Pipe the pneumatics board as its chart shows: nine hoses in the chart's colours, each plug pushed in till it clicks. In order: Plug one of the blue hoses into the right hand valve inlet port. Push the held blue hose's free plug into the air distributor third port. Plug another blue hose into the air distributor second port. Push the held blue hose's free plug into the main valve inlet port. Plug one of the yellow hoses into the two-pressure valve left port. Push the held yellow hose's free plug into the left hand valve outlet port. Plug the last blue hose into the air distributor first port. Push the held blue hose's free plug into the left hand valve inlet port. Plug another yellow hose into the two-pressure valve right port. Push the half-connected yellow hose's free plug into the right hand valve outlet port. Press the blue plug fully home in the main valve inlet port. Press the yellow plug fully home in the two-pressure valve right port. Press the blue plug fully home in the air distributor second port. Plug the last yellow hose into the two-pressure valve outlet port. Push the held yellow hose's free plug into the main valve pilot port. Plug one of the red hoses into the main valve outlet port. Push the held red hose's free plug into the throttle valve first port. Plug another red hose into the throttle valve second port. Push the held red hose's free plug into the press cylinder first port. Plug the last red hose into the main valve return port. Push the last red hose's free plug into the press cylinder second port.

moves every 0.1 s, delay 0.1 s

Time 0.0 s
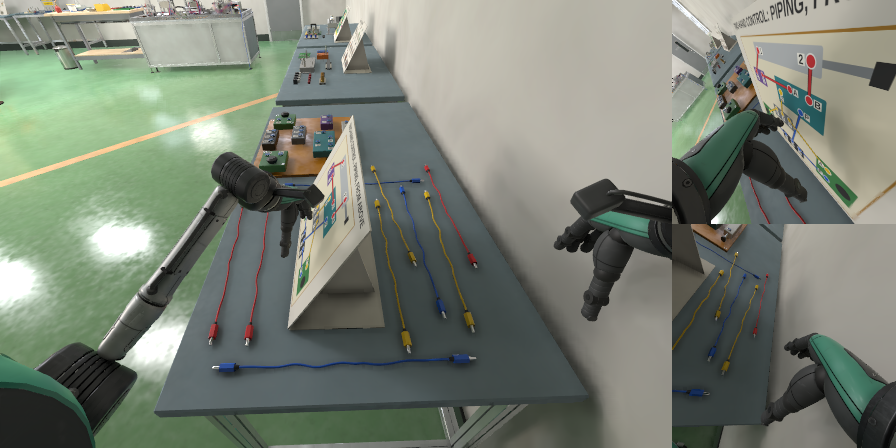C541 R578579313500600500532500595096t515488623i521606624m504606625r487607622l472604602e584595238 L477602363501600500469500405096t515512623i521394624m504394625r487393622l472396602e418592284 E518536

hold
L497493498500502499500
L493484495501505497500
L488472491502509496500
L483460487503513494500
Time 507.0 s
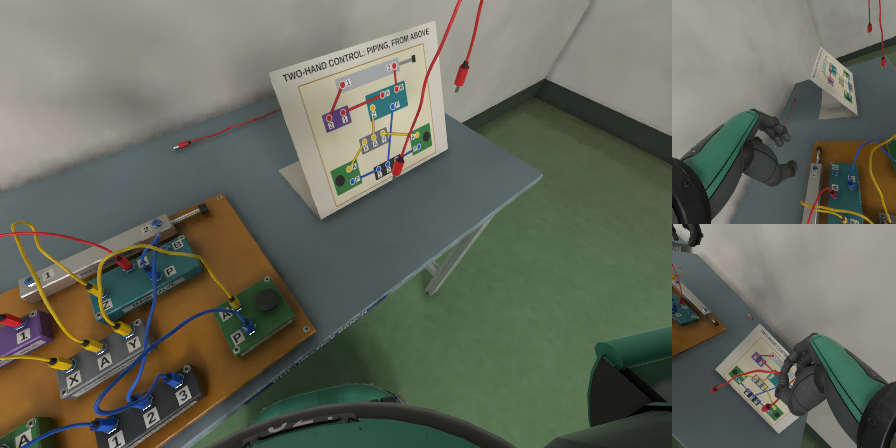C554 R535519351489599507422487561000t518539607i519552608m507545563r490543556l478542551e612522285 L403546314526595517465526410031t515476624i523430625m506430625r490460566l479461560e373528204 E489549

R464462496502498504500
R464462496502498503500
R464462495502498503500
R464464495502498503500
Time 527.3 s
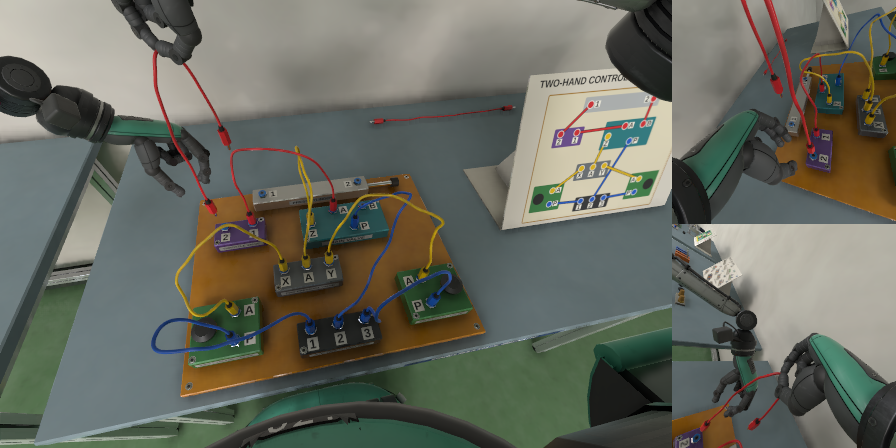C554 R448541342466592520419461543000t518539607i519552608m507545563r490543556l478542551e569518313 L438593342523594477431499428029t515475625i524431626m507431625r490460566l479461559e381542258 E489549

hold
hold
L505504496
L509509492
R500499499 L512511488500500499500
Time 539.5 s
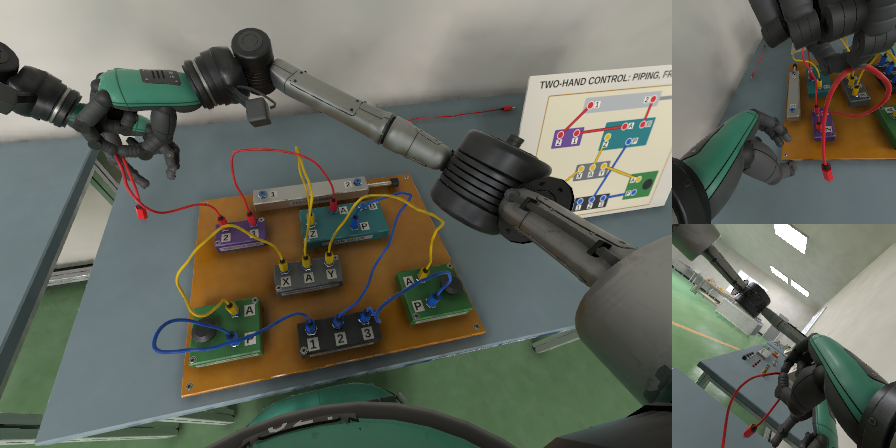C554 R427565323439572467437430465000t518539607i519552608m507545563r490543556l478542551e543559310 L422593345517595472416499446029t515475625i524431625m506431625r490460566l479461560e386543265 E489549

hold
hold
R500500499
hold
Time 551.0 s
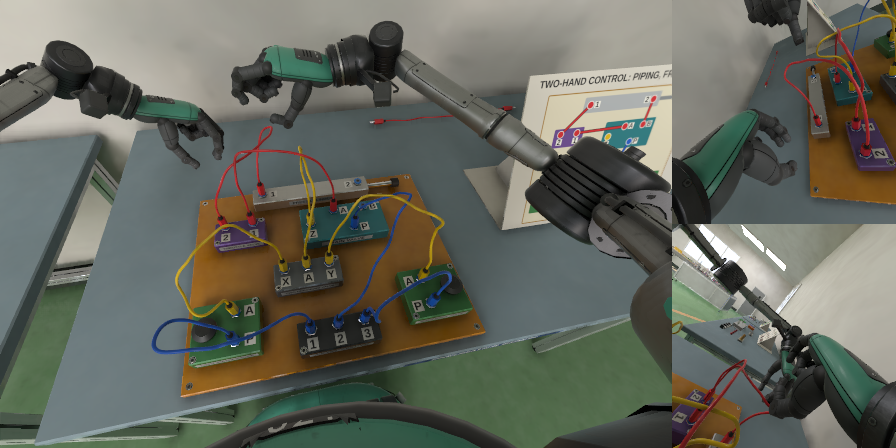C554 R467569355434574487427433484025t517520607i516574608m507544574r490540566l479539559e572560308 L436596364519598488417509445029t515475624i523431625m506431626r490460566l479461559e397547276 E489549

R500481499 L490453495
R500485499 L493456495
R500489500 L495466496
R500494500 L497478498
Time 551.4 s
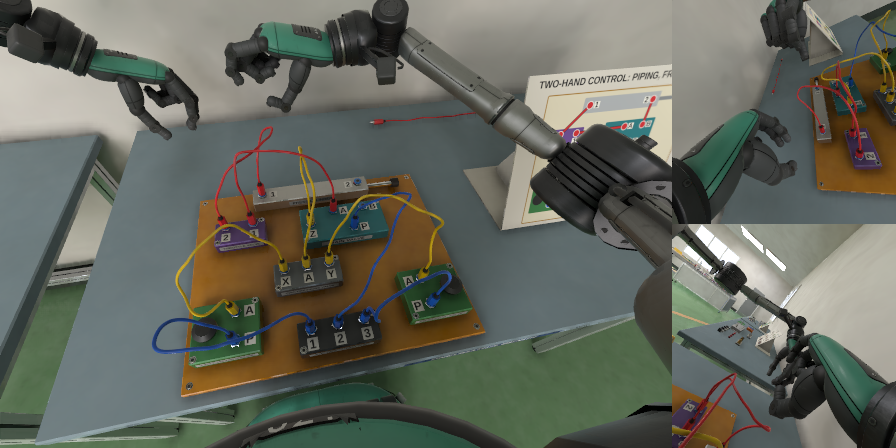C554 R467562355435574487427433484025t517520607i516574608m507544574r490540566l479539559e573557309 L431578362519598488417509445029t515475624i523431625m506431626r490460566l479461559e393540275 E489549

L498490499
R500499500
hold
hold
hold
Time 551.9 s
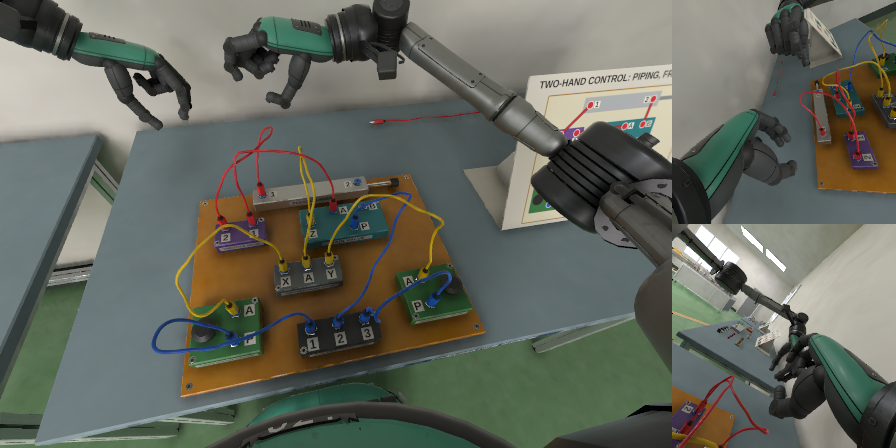C554 R467561355434574487427433484025t517520607i516574608m507544574r490540566l479539559e573556309 L431574362519598488417509445029t515475624i523431625m506431626r490460566l479461559e393538274 E489549

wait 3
L500500500i500499501
Lt500507501i500491502m499507495
Lt500519502i497478502m499521480
Lt500528500i494470499m499525463
Lt500528498i493474497m499515461
Lt500520497i495484497m501504471
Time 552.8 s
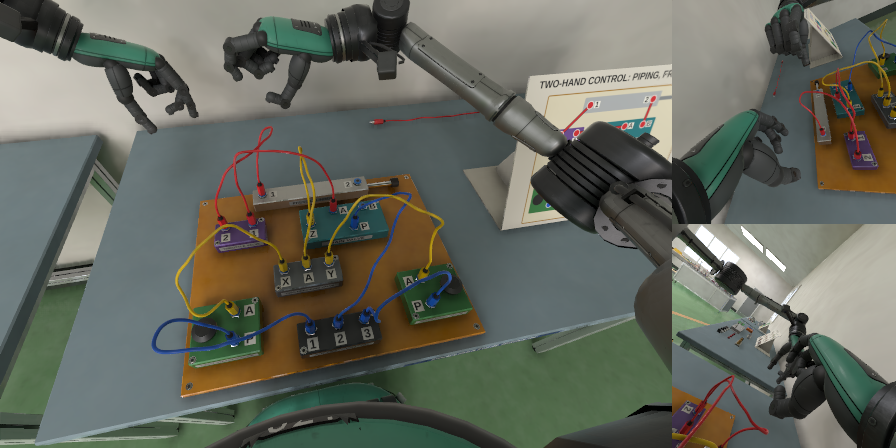C554 R467561355434574487427433484025t517520607i516574608m507544574r490540566l479539559e572556309 L431574362519598488417509445046t515492626i521410627m505451605r490460566l479461559e393538274 E489549

Li497493498m501501488
Lm501501494
Lm500501497
Ri500500501
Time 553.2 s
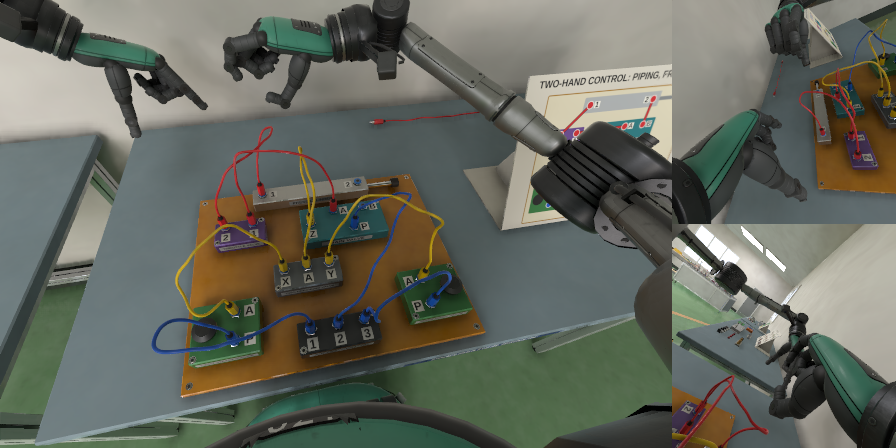C554 R467561355434574487427433484025t517520607i516574608m507544574r490540566l479539559e572556309 L431574362519598488417509445071t515512623i516395624m506457577r490460566l479461559e393538274 E489549

Rt500497506i500506508m499500508
Rt502487515i501517516m498507528
Rt499476517i503526515m499533546
Rt499474510i507523507m500557541
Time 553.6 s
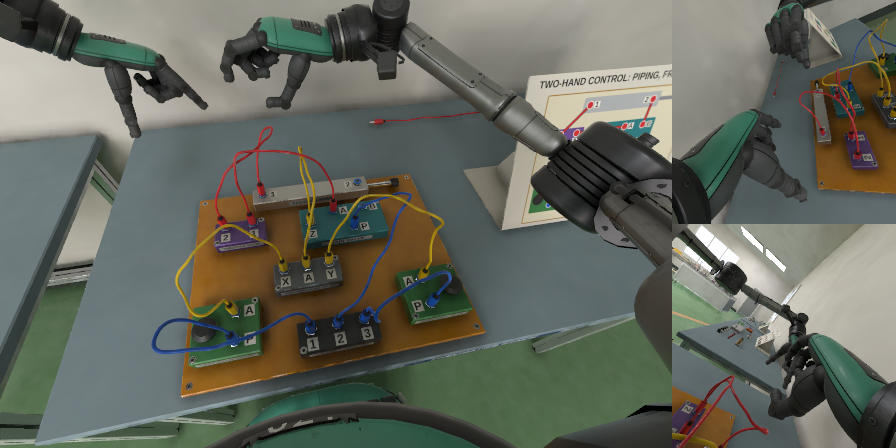C554 R467561355434574487427433484040t518512618i516587621m506546593r490540566l479539559e572556309 L431574362519598488417509445071t515512623i515394624m506457575r490460566l479461559e393538274 E489549

Rt500482502m500548522
Rt499492498i505504499m502533504
Rt498496499
Rt498498499
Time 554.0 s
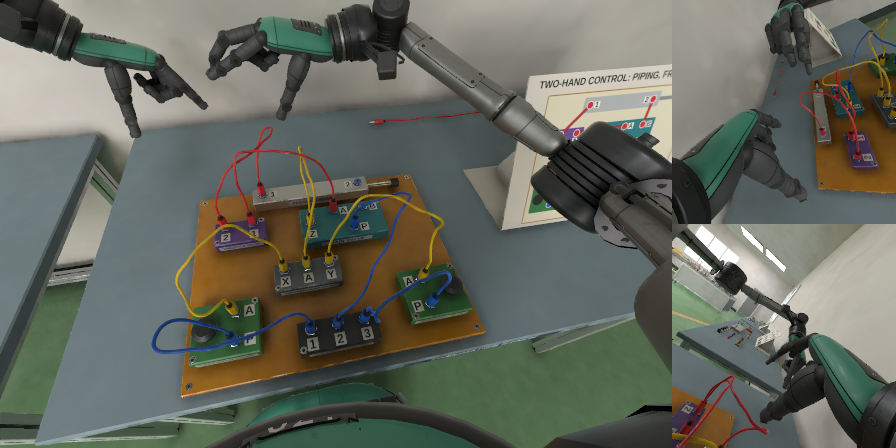C554 R467561355434574487427433484096t517490624i523604625m506602625r490540566l479539559e572556309 L431574362519598488417509445071t515512623i515394624m506457575r490460566l479461559e393538274 E489549

hold
Rm500501500
Rt500507502i500498501m500497501 L499500499t500498501i500502501
R504499499499501500500t500513501i500492501m500491500 L493501496500497500500t500493501i500507502
R508498498499502499500t500516501i500489501m500488500 L484503493500493501500t500489501i500511501e486498486
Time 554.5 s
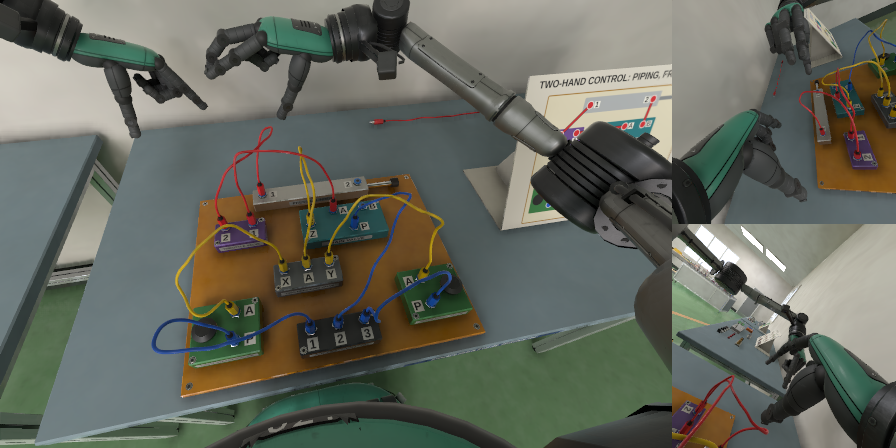C554 R467561355434574487427433484096t515491624i524604625m506604625r490540566l479539559e572556309 L430574362519598488417509445070t515511623i515395624m506457575r490460566l479461559e393538274 E489549

R515496497499504498500t500512500i500488500m500489500 L473504489499488502500t500487501i499512501e480497477
R522495496498507497500t500511500i500489500m500488500 L465506485499484502500i500508499e476499470
R527494495497508497500t500513500i500489500m500488500 L461507483499482502500t500495499i500509490
R529494495497508496500t500513500i500488500m500488500 L460507483499482502500t500499497i500511485
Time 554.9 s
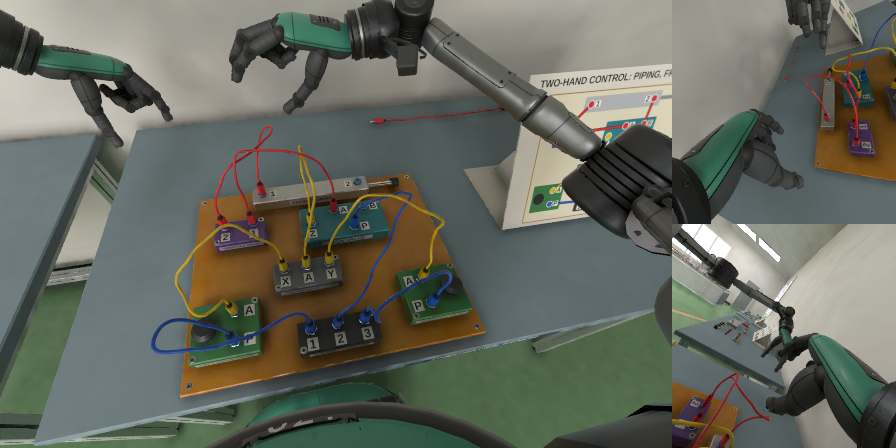C554 R475559353436576490424435492066t515508624i524589626m506589625r490540566l479539559e580555307 L417576357518598491430506429048t515497626i515410625m506457575r490460566l479461559e385537265 E489549

R530494495497509496500t500511500i500489500m500488500e532488485 L460506483499482502500t500495493i501511483
R530494495496509496500t500509500i500488500m500488500e532486484 L460507483499483502500t500490486i501510490
R530494495496509496500t500499500i500499500m500499500 L460507484499483503500t501489484i502510496
R530495495497508496500t500505499i499497499m500497499r500500498l500500499 L460508484499482503500t501490488i501511500
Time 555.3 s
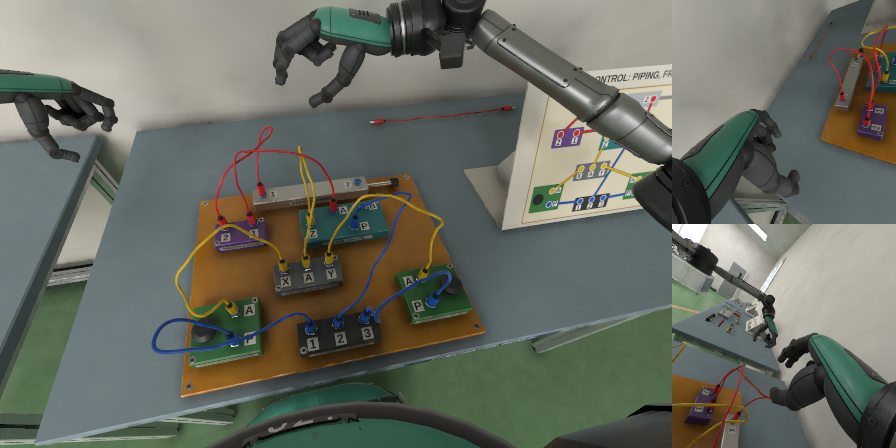C554 R488557352440580495420440506038t515522625i524574626m506574625r490540566l479539559e594551300 L399580350517598494451503413032t516488615i516425608m506457575r490460566l479461559e377536251 E489549

R530493495497508496500t500501500i500496500m500496500r499500500l500499500 L460507484499482502500t501490494i501511500
R530494495496509496500t500501500i500497500m500498500 L460508483499482502500t501490498i501505500
R530494495497509496500t500504499i500496499m500497499r500500499l500500499 L461507483499483503500t501489499i501504500
R530494495497508496500t500499500i500499500m501500500r500500501l500500501 L460507483499483503500i500502500
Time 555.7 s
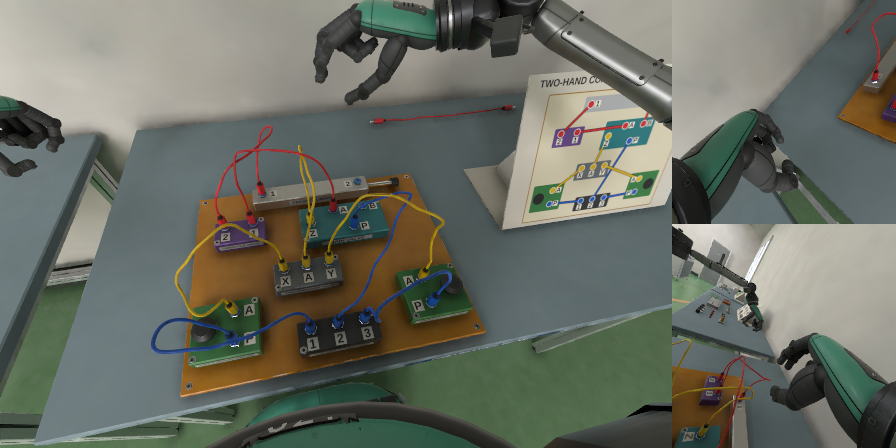C554 R502554350444583499418446520035t515522624i524572625m506572625r490540566l479539559e606545292 L382583343515599497477501403015t517476606i518435608m506457574r490460566l479461559e373536239 E489549

R530494495497508496500t500503500i500498500m500497500r501500500l501500500 L460507484499482502500t501494500
R530494496496509496500t500506499i500497500m500496500r500500498l500500498 L460507484499482502500t499503500i500503499m500500499
R530494496496509495500t500500501i500501500m499500500r500500501l501500500 L461508484499482503500t500503500i500501500m500499500
R530494495497509495500t500498500i500501500m500501500r500500501l500500501 L461508483498482503500t500499500
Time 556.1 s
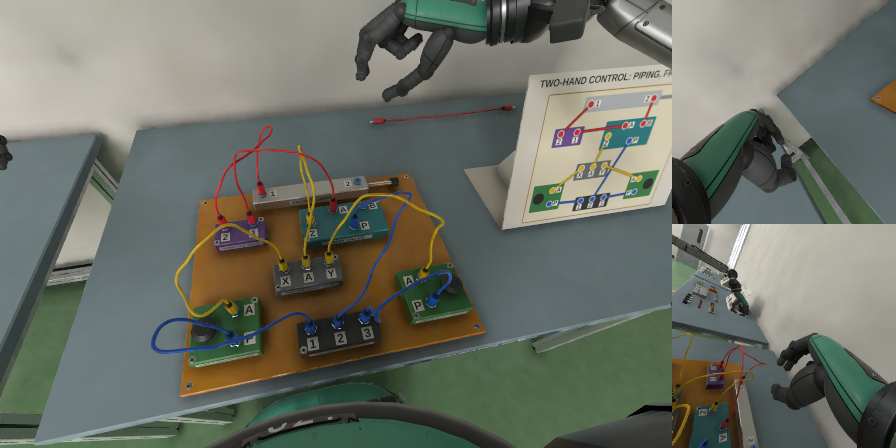C554 R515552348450586502419452534027t515527624i524569625m506569625r490540564l479539558e615540282 L364586336512599500503499400009t517471606i518438608m506457574r490460566l479461559e371535230 E489549

R530494495497509496500 L460507483499482502500t500497499i500503499m500500499l500500499
R530494495497508496500 L460507484499483503500t500499500i500499500m500500501l500500501
R529494495497508496500i500499500 L461507484499483503500t500499500i500499500
R529494496496509496500 L460507484499482503500m500500501l500500501
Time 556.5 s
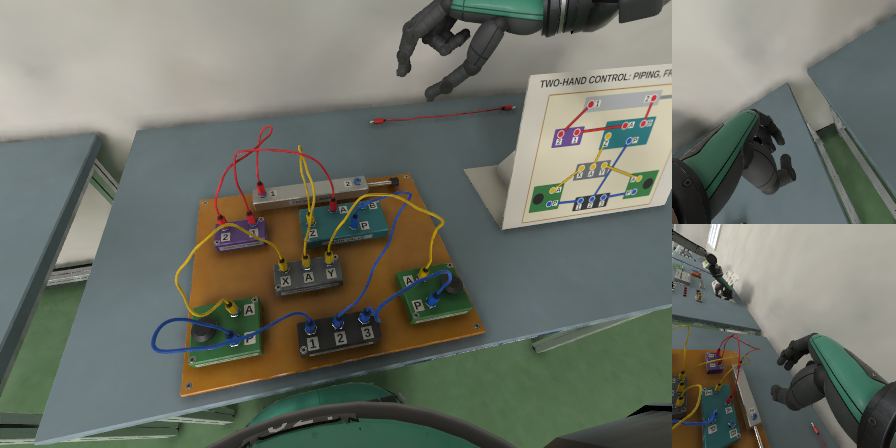C554 R529550346456590505421459546032t515524624i524570625m506570625r490540566l479539560e620533271 L346590329509600500530498405007t517470606i518438608m506457574r490460566l479461559e371534225 E489549

R530494496496509496500 L460507484499482503500
R530494496497508496500 L460508484499482503500t500499500
R529494495497508495500 L461508484499482502500
R529494495497509495500 L461507484499482502500
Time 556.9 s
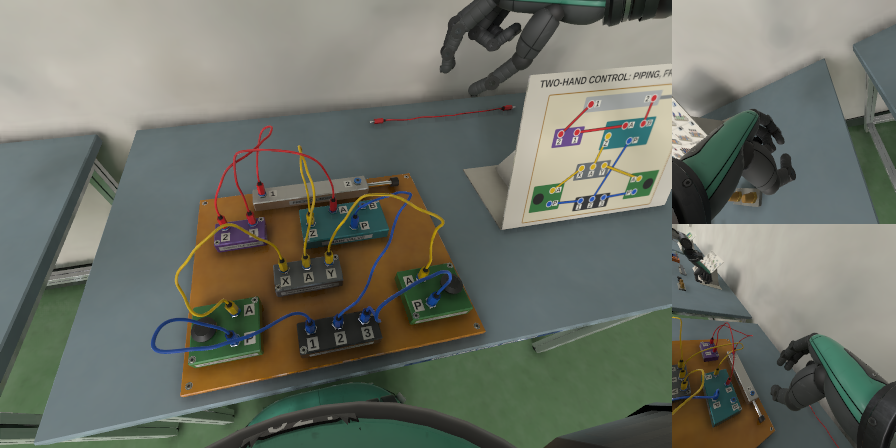C554 R542548344462592506426466559031t515524624i524569625m506570625r490540566l479539560e624528261 L328593322505600501555498416007t517469606i518437608m506457574r490460566l479461560e371534223 E489549

R528494496497508496500 L461507484499482503500e499499507
R525495496497507497500e502495485 L462507484499483503500
R519496498498506497500 L469505488499486503500
R512498499499504498500 L478505491499490502500
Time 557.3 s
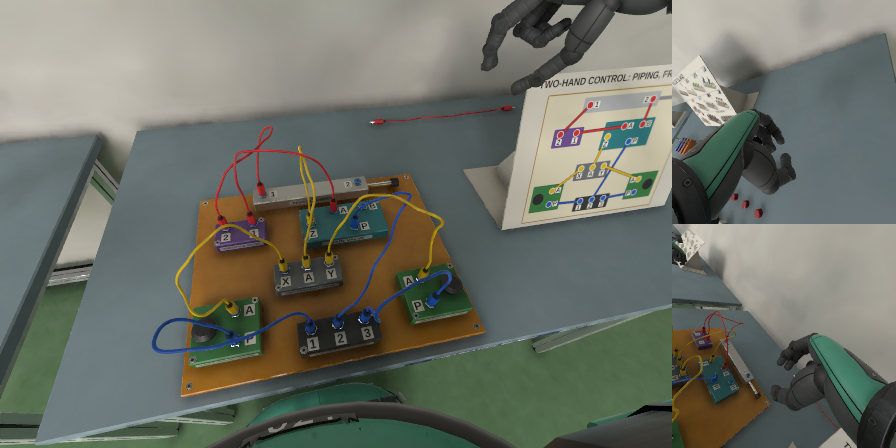C554 R554546343468595506432473568031t515524624i524569625m506570625r490540566l479539560e625524253 L311597316502600501575499433006t517468606i518437608m506457574r490460566l479461560e371535226 E489549

R506499499 L488502496499495501500
hold
R500500500
hold
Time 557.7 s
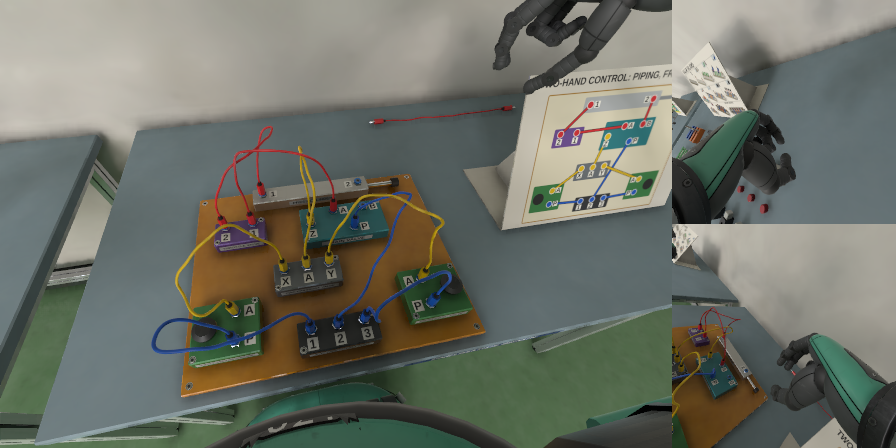C554 R556545342470595506434474570031t515524624i524569625m506570625r490540566l479539560e625523250 L307597314501600500579499439006t517468606i518437608m506457574r490460566l479461560e371535228 E489549

L500500500
B500495495
B501485486
R503501501499500500500 B502474475
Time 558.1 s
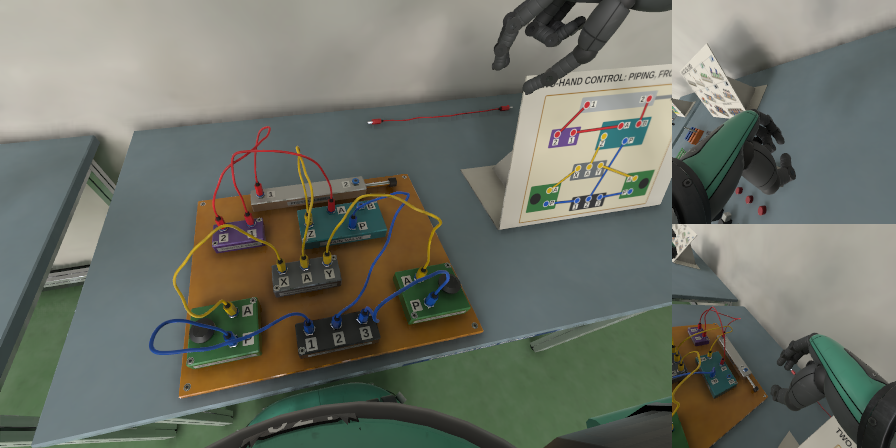C554 R556545343470595506434474570031t515524624i524569625m506570625r490540566l479539560e626524251 L307598314501600500579499439006t517468606i518437608m506457574r490460566l479461560e372535227 E489549

R507502502 B502464465
B501455456
B501449449
B501444445
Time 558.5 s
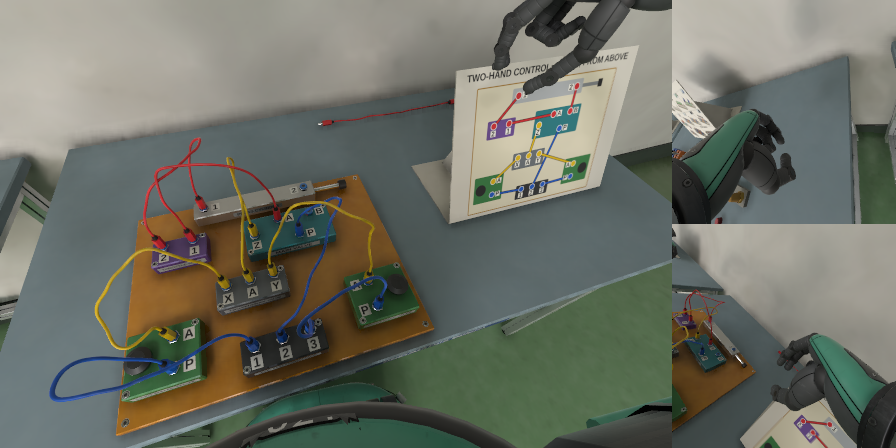C554 R556545343470595505434475571031t515524624i524569625m506570625r490540566l479539560e622524252 L307598314501600500579499438006t517468606i518437608m506457574r490460566l479461560e369535224 E489549

B501441443
B501441442
B501444444
B502448449
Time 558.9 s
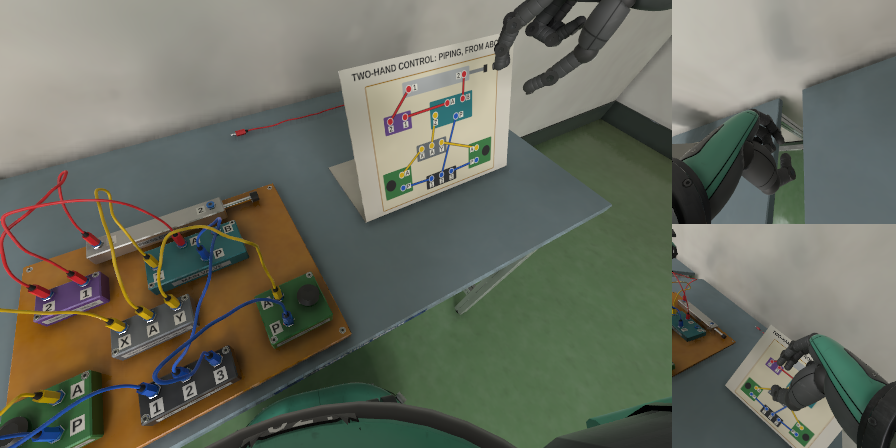C554 R556545343470595505434475570031t515524624i524569625m506570625r490540566l479539560e621524252 L307597314500600499579499439006t517468606i518437608m506457574r490460566l479461560e368535224 E489549

B502455456
B501463464
B501473473
B501484484
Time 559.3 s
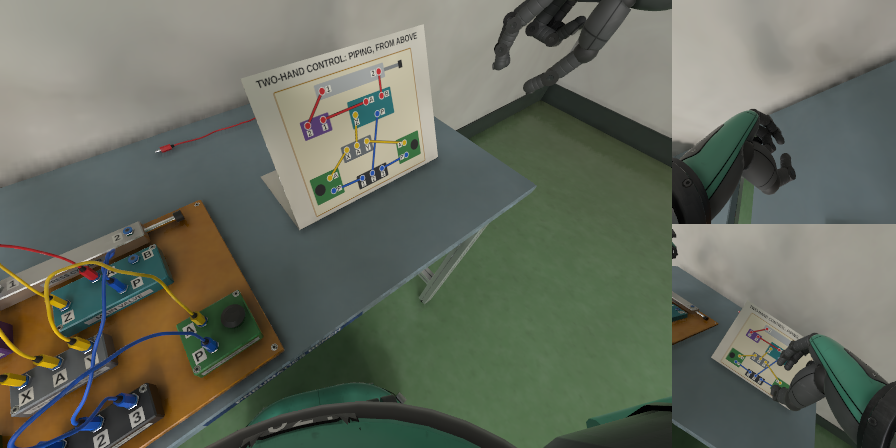C554 R556546342469595505434475570031t515524624i524569625m506570625r490540566l479539560e623524251 L307597314500600499579500439006t517468606i518437608m506457574r490460566l479461560e369535226 E489549

B502493493
B506492490
B513484478
B521473466
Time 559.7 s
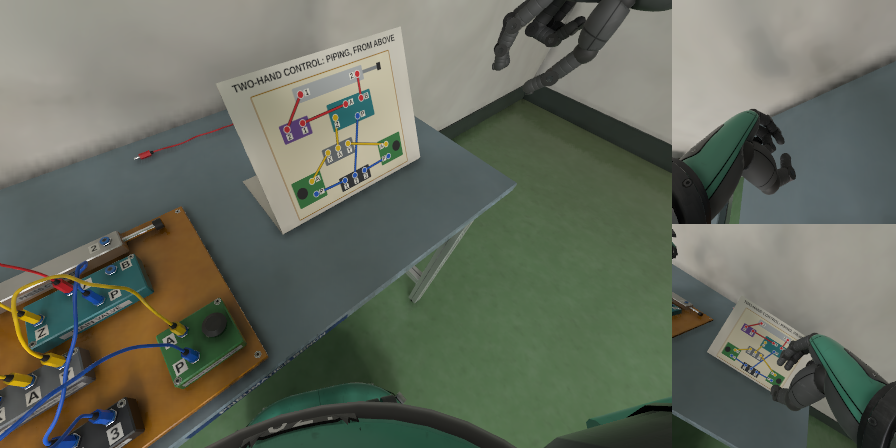C554 R556545343470595506433475570031t515524624i524569625m506570625r490540566l479539560e626524253 L307598314501600500579499439006t517468606i518437608m506457574r490460566l479461560e372536227 E489549

B527464455
B532456446
B534452440
B535450438
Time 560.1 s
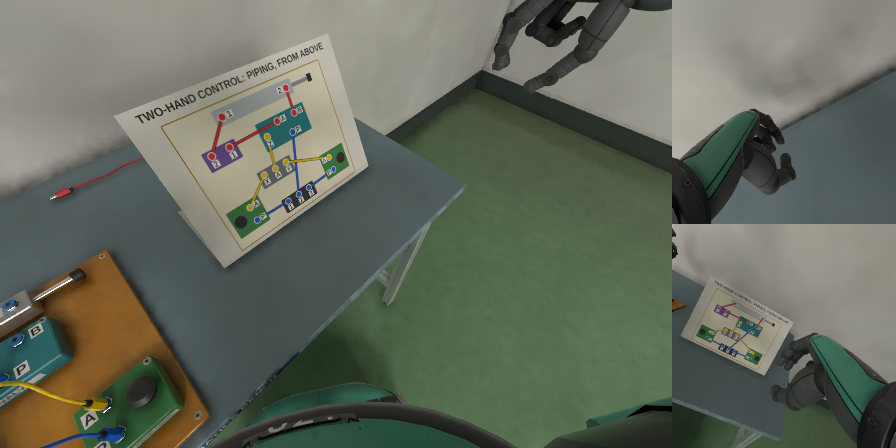C554 R556545343470595505434475570031t515524624i524569625m506570625r490540566l479539560e622524251 L307598314501600500579499438006t517468606i518437608m506457574r490460566l479461560e369535222 E489549

B535450438
B534452440
B531458446
B527465455
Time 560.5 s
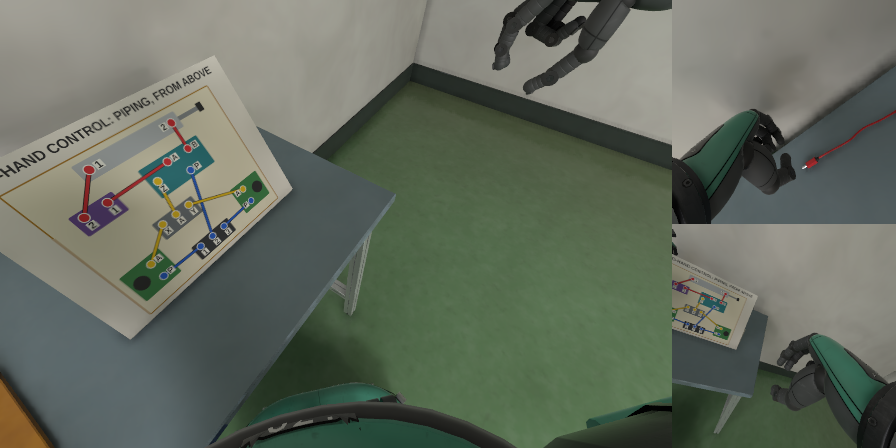C554 R556545342470595505434475570031t515524624i524569625m506570625r490540566l479539560e623524251 L307598314500600499579499439006t517468606i518437608m506457574r490460566l479461560e369535222 E489549

B520473466
B513483479
hold
hold
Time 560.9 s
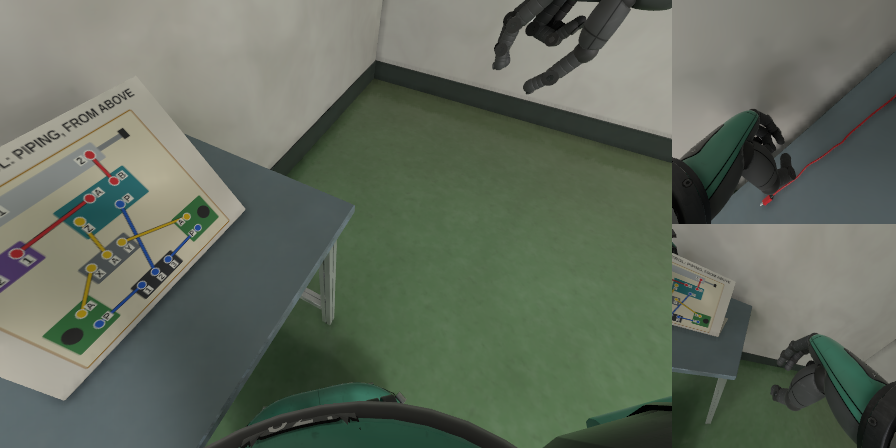C554 R556546342469595505434475571031t515524624i524569625m506570625r490540566l479539560e624524250 L307597314500600499579499439006t517468606i518437608m506457574r490460566l479461560e370535226 E489549

L497503498
L499511500
L501520502
L500525503
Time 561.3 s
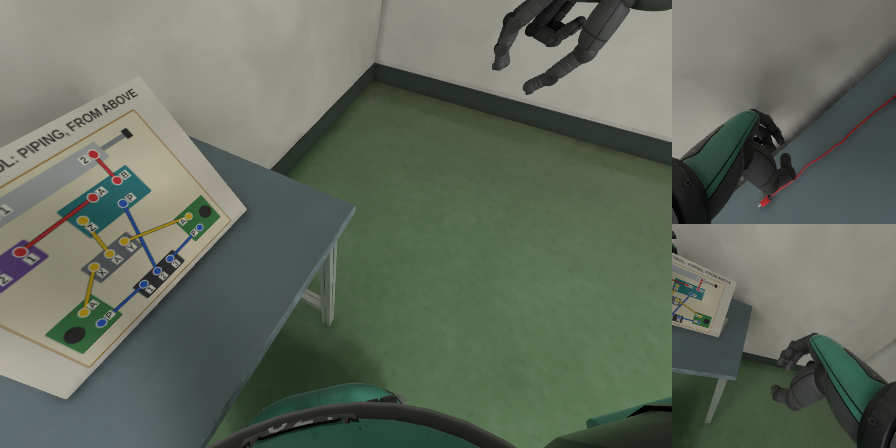C554 R556545343470595506434475570031t515524624i524569625m506570625r490540566l479539560e626524251 L307601314501600500579499439006t517468606i518437608m506457574r490460566l479461560e371536229 E489549

L498524501
L497515499
L499505499501500500500
hold
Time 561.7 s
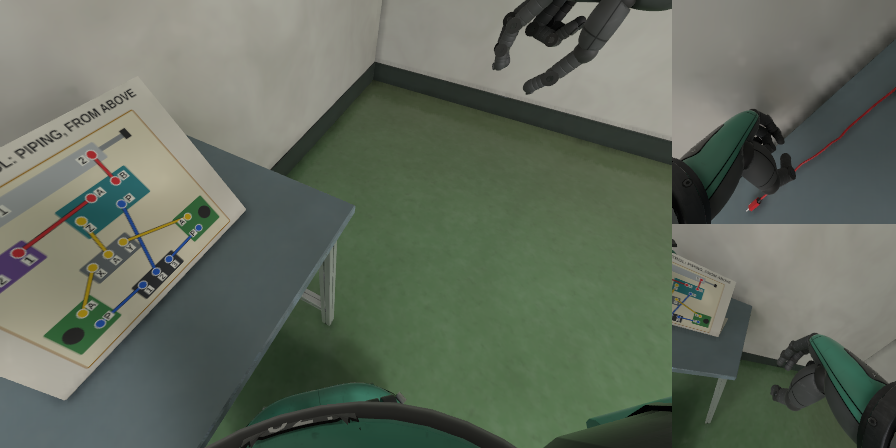C554 R556545343470595505434475570031t515524624i524569625m506570625r490540566l479539560e626524251 L306609315501600500579499438006t517468606i518437608m506457574r490460566l479461560e372539232 E489549

hold
hold
hold
L500500501
L500500502
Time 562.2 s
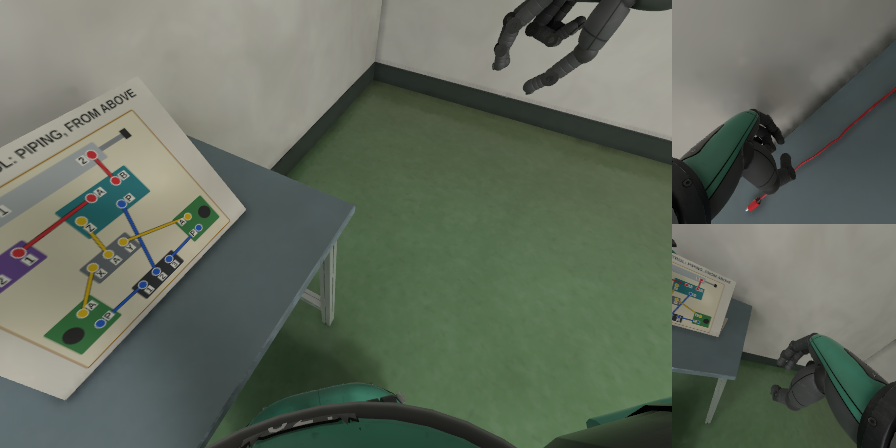C554 R556545343470595505434475570031t515524624i524569625m506570625r490540566l479539560e625524251 L306609315501600500579500438006t517468606i518437608m506457574r490460566l479461560e372539231 E489549

hold
hold
hold
L501511500
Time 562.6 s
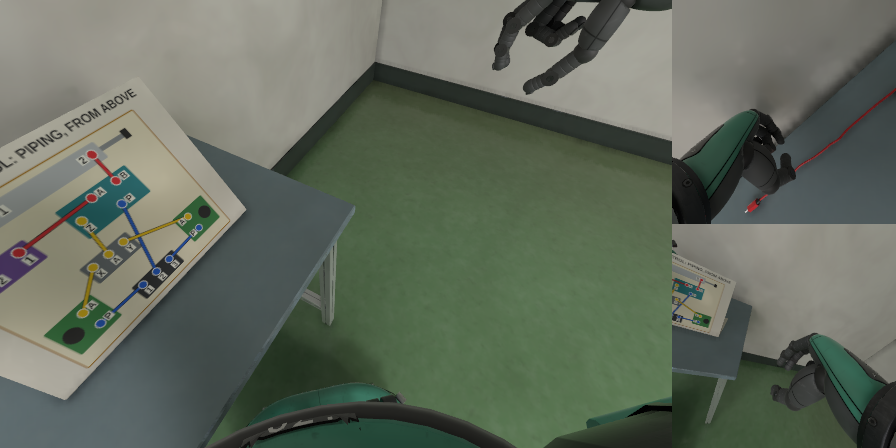C554 R556545343470595505434475570031t515524624i524569625m506570625r490540566l479539560e625524251 L306609315501600500579500438006t517468606i518437608m506457574r490460566l479461560e372539232 E489549

L501523499
L501534499
L500539499499499501500
L501534500
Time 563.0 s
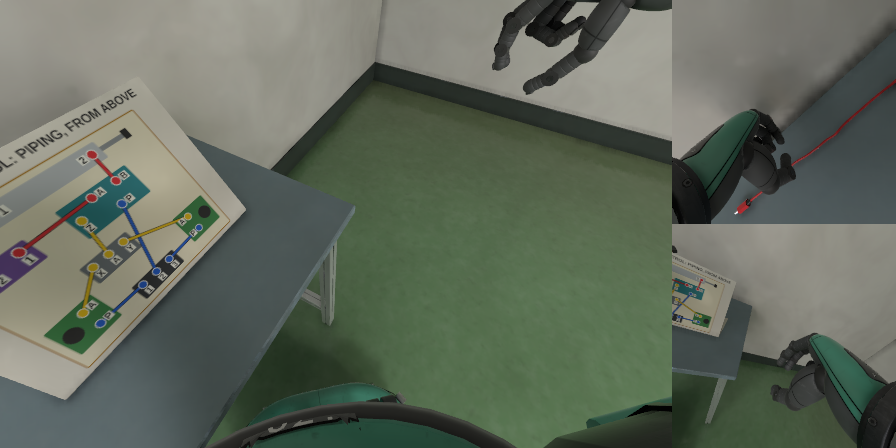C554 R556545343470595505434475570031t515524624i524569625m506570625r490540566l479539560e625524251 L307618315501600500579500438006t517468606i518437608m506457574r490460566l479461560e373542234 E489549

L501523500
L500514499
L499509499
L500504500
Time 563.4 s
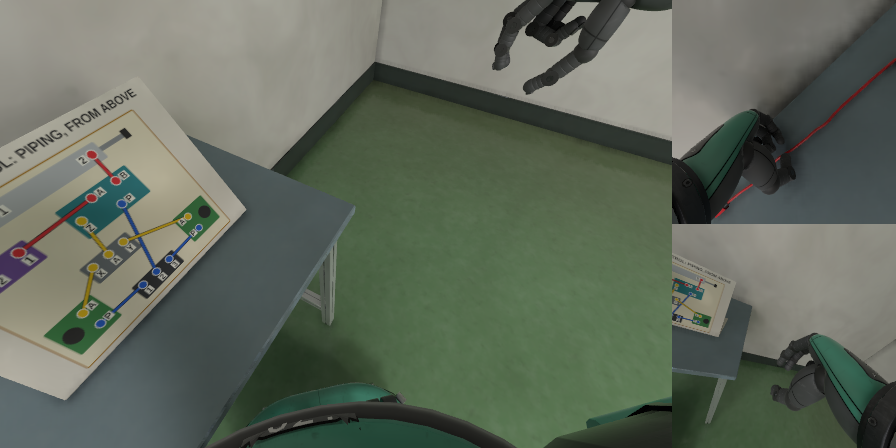C554 R556545343470595505434475570031t515524624i524569625m506570625r490540566l479539560e625524251 L307629315500600499579500439006t517468606i518437608m506457574r490460566l479461560e374547239 E489549

hold
hold
Lt500498500i500502500
L500501500t500496500i500504500
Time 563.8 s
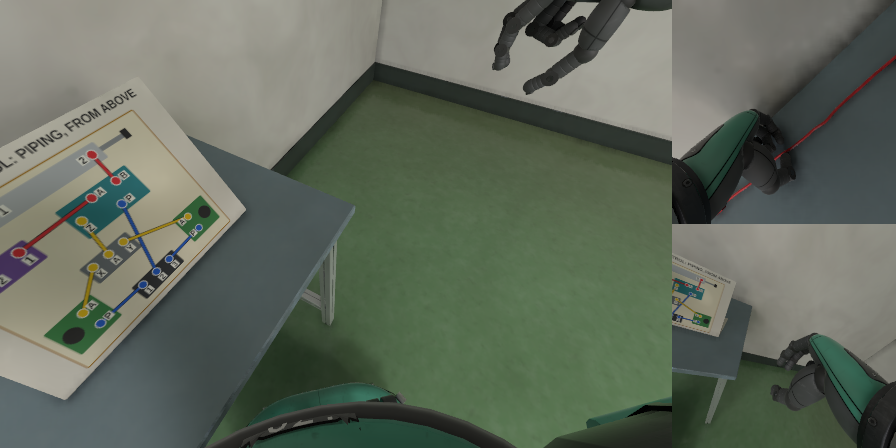C554 R556545343470595505434475570031t515524624i524569625m506570625r490540566l479539560e625524251 L307630315500600499579500439006t517468606i518437607m506457574r490460566l479461560e375548239 E489549

Lt500496500
Lt500497500i500504501
Li500504501
Lt500499500i500504501
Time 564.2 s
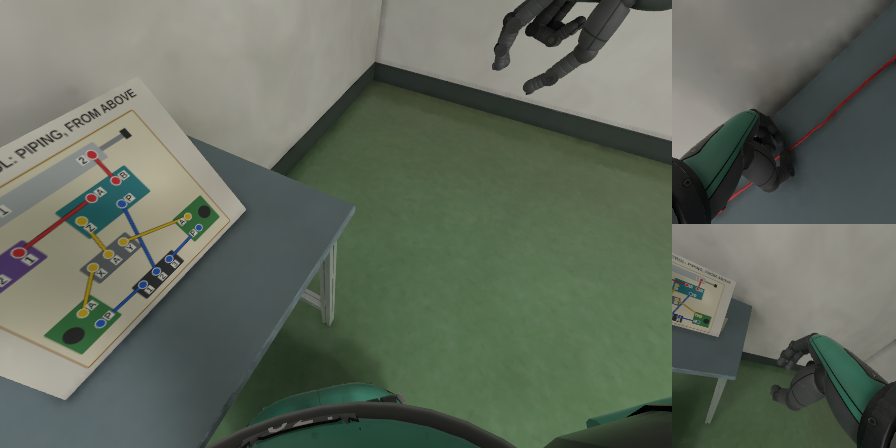C554 R556545343470595505434475570031t515524624i524569625m506570625r490540566l479539560e625524251 L307630315500600500579500439000t517464606i518441608m506457574r490460566l479461560e375548239 E489549

Lt500498500i501505500
Lt500498500i501505500
Lt500497500i501505500
Li500504500
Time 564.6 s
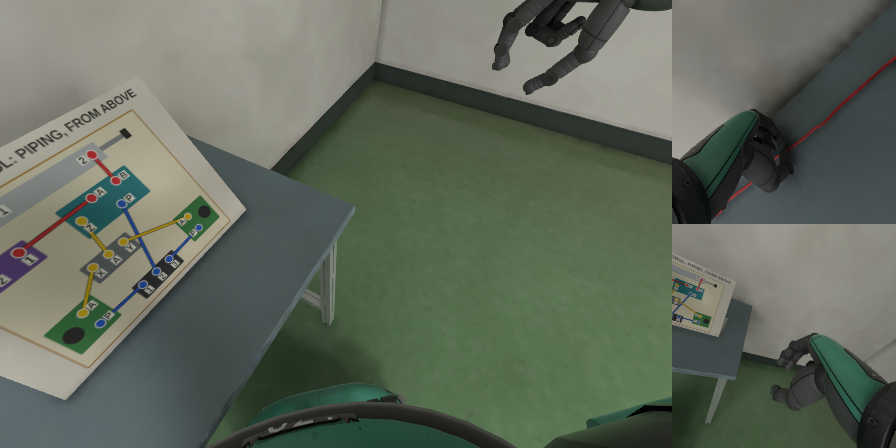C554 R556545343470595505434475570031t515524624i524569625m506570625r490540566l479539560e625524251 L307630315500600500579500439000t517462606i519447608m506457574r490460566l479461560e375548239 E489549

Lt500496500i500504499
Lt500496500i500504499
Lt500500499i500501500
Lt501497498i501503498m500500499l500500499
L500501500t501495497i501506497m500500497r500499498l501500497
L500498500t501493496i501507496r500500497
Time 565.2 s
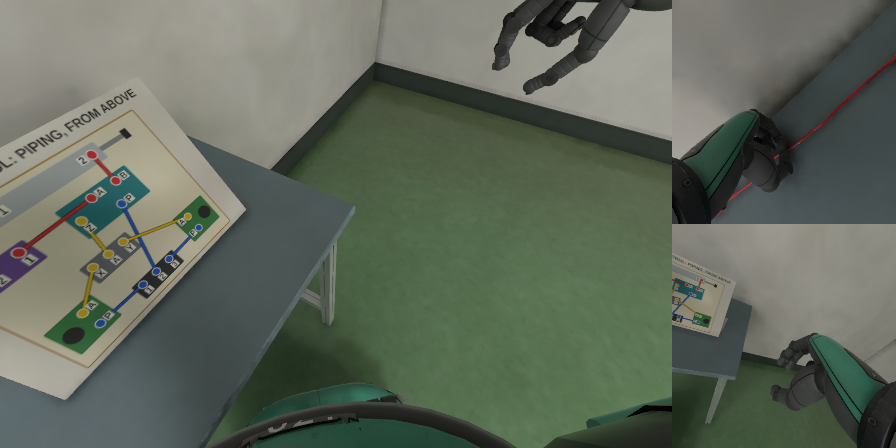C554 R556545343470595505434475570031t515524624i524569625m506570625r490540566l479539560e625524251 L307630315500600500579500439000t517462607i519448608m506457574r490460566l479461560e375548239 E489549

L500494500m500500497r500500497
L500489500m500500497r500500497l501500497
L500482500m500500497r500500497
L500475500m500500497r500500497
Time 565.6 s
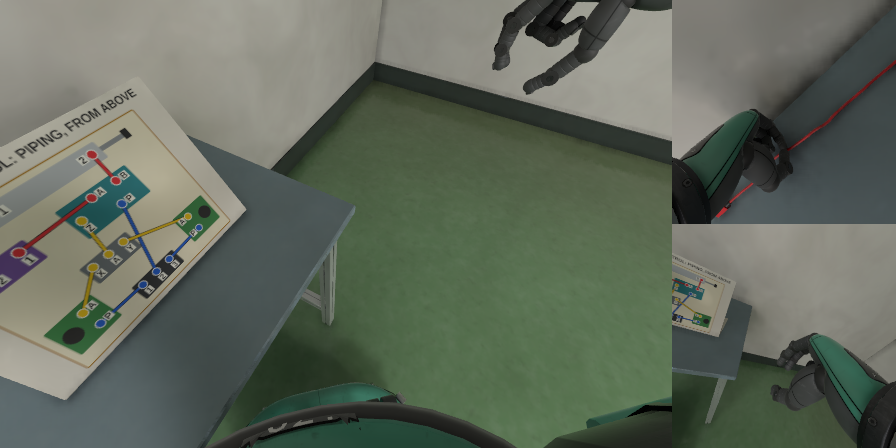C554 R556545343470595505434475570031t515524624i524569625m506570625r490540566l479539560e625524251 L307627315500600499579500439000t517462607i519449608m506457570r490460562l480461556e374546238 E489549

L501467500501501500500m500500497r500500497l500500498
L503459500m500500497l500500498
L504452500500502500500m500500497r500499497
L504448500501502499500m500500497l500499498
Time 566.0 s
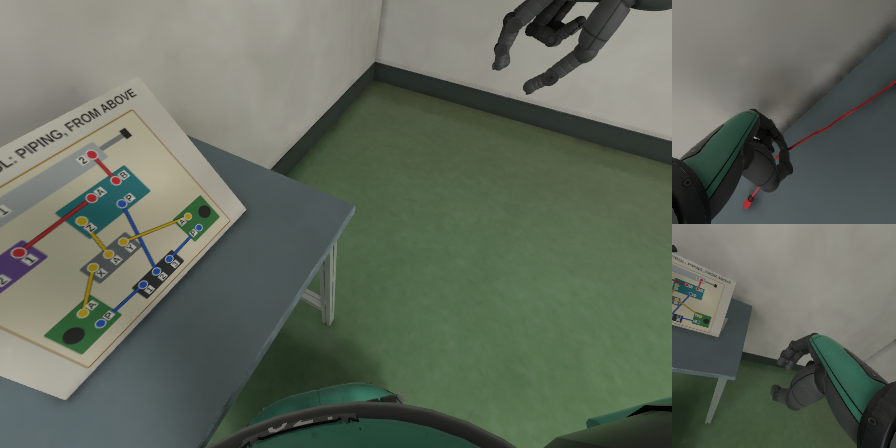C554 R556545343470595505434475570031t515524624i524569625m506570625r490540566l479539560e625524251 L308611315499600500579501438000t517462607i519449608m506457566r491460559l479461553e372541232 E489549

L504447500501502499500m500499498
L504448501501502500500r499499499
L504448501500502500500m500499499l500499499
L504448500500502500500m500499499r499499499
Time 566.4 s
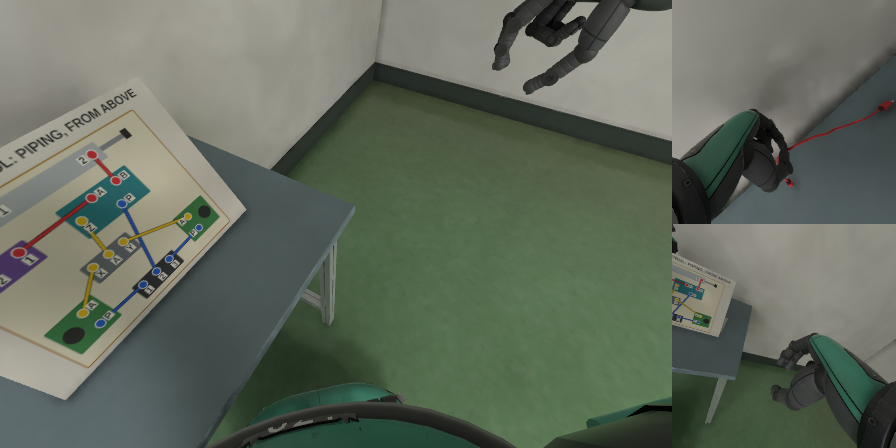C554 R556545343470595505434475570031t515524624i524569625m506570625r490540566l479539560e625524251 L309588315499600502577502436000t517462607i519449608m506456564r490459557l479460552e371535225 E489549

L504447500501502500500r500498499l500499500
L505447501501502499500l500499500
L505448501500502499500e499490504
L505448501500502500500
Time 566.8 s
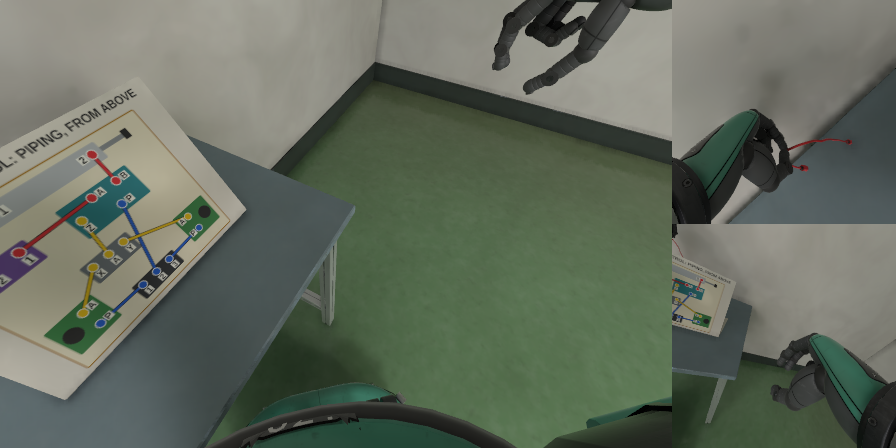C554 R556545343470595505434475570031t515524624i524569625m506570625r490540566l479539560e625524251 L311565316499600503575502434000t517462607i519449608m506455563r490457556l478459551e371531224 E489549

L506448501501503500500
L510451502501503500500
L516452503502504500500
L522453504502505500500
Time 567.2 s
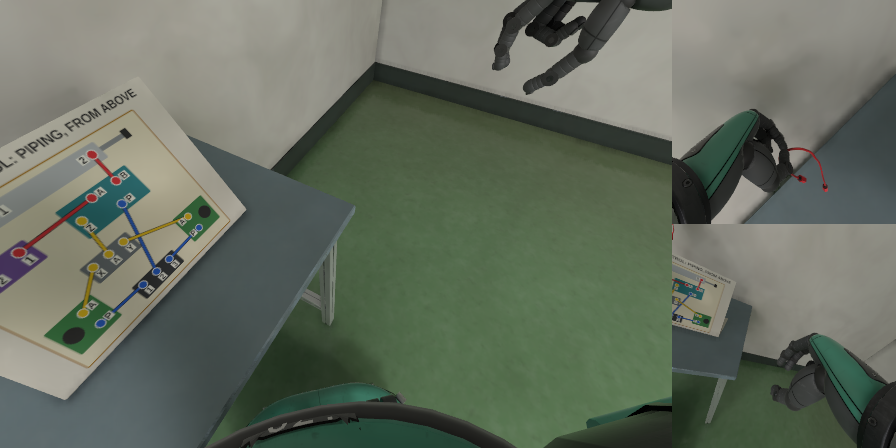C554 R556545343470595505434475570031t515524624i524569625m506570625r490540566l479539560e625524251 L315543316499600505572504431000t517462607i519449608m506455563r490457556l478458551e371527227 E489549

L526454505502506501500
L527455505502507501500
L527455505503506500500
L527455505503506500500e504485510
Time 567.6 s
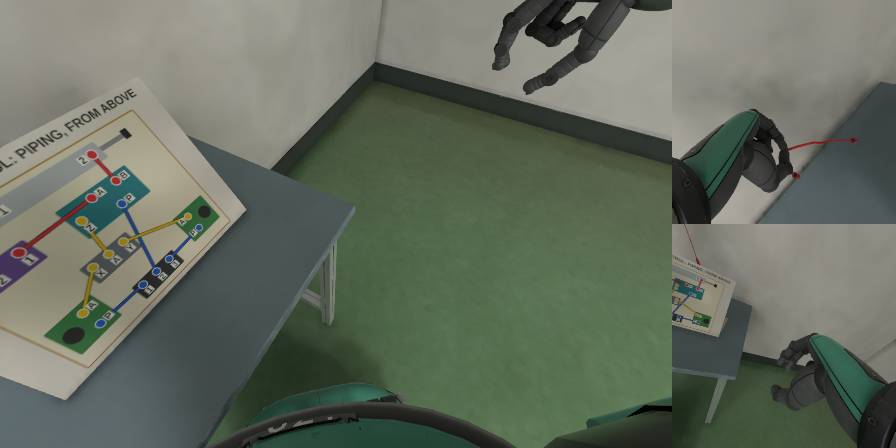C554 R556545343470595505434475570031t515524624i524569625m506570625r490540566l479539560e625524251 L326523318499600509565507425000t517462607i519449608m506455563r490457556l478458551e372524231 E489549

L527456505502506500500
L527455504502506500500
L527456505503507500500
L528459505503507501500
